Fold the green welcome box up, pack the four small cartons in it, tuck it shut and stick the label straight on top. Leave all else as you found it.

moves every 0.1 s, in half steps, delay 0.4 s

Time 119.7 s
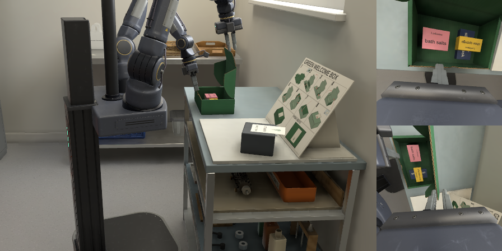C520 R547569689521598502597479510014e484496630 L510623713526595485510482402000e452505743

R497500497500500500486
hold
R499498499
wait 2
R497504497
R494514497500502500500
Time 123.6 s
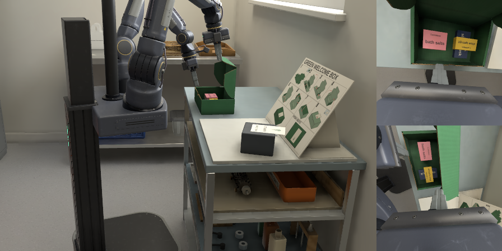C520 R534581688521598502597479509000e479494628 L509617713525596486509483402000e447503744

R510502446493512565539 L554430576513500515500
R514512453493510557500 L586436549509500517500
R521534473497506535500 L611450517505502518500e604544513
R519542485498502514500 L614460496502500516500
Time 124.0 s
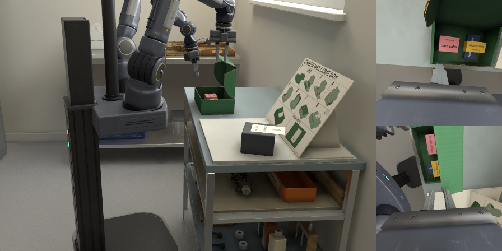C520 R535581681491600498600509504031e488497629 L510607729519598494509492401000e439502745

R508524494 L594470488500500511500
R498506496500500500500 L568478490500500508500
R496498499 L532490495
hold
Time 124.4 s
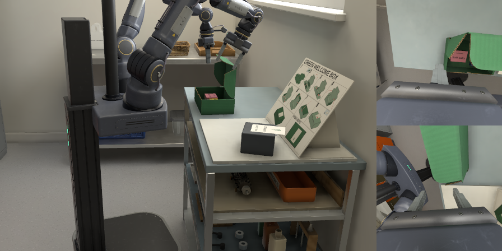C520 R539585672453588496588547496070e504507633 L528594741507600500509499400000e451507747

hold
hold
hold
R503510514500500503500 L503510489
